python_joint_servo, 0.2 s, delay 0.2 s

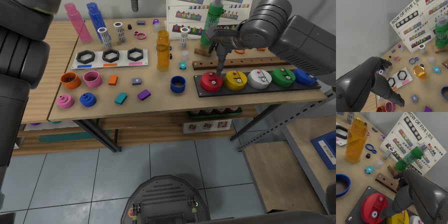R joints 91 55 -70 114 56 -80 57, 556 -229 893, 7 0 -100, 100 0 7, 71, tips 15 -12 123, 15 105 124, 6 43 74, -10 40 66, -21 39 59. L joints 104 6 -47 74 44 -111 46, 604 26 1077, 0 0 -100, -100 0 0, 96, tips 15 12 123, 21 -106 124, 4 -106 125, -13 -107 122, -28 -104 102. Torso joints 171. Base. Camera 159 -10 1233, 50 -7 -86, -10 -99 2
right.servo_j([1.589, 0.963, -1.226, 1.990, 0.973, -1.404, 0.989])
right.gripper.move(0.071)
right.move_thumb(0.015, -0.012, 0.123)
right.move_index(0.015, 0.105, 0.124)
right.move_middle(0.006, 0.043, 0.074)
right.move_ring(-0.010, 0.040, 0.066)
right.move_little(-0.021, 0.039, 0.059)
left.servo_j([1.811, 0.099, -0.821, 1.300, 0.764, -1.940, 0.809])
left.gripper.move(0.096)
left.move_thumb(0.015, 0.012, 0.123)
left.move_index(0.021, -0.106, 0.124)
left.move_middle(0.004, -0.106, 0.125)
left.move_ring(-0.013, -0.107, 0.122)
left.move_little(-0.028, -0.104, 0.102)
torso.move(0.171)
base.move(0.000, 0.000, 0.000)

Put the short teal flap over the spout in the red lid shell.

right.servo_j([1.610, 0.907, -1.246, 1.833, 1.121, -1.241, 0.657])
right.gripper.move(0.044)
right.move_thumb(0.016, 0.010, 0.124)
right.move_index(0.015, 0.091, 0.125)
right.move_middle(0.006, 0.043, 0.073)
right.move_ring(-0.010, 0.041, 0.065)
left.servo_j([1.813, 0.099, -0.820, 1.299, 0.765, -1.940, 0.808])
